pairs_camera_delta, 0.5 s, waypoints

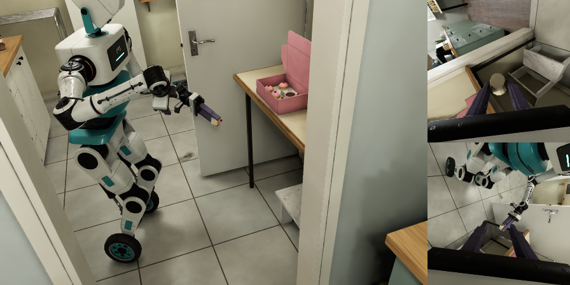R -169 -145 1330, 3 19 98, 7 -98 19, 58. L 17 -108 1750, 76 58 -30, -1 46 89, 43. Base. Camera 1679, -9 -83 -56

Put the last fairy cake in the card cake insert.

R: position x=+35 y=-64 z=+16 rotation rx=+10.1 ry=-0.9 rz=+0.0 | L: position x=-37 y=-56 z=-157 rotation rx=+7.2 ry=+28.3 rz=-4.6 grip=-1 | base forward=+0 left=+0 turn_left=+0.0
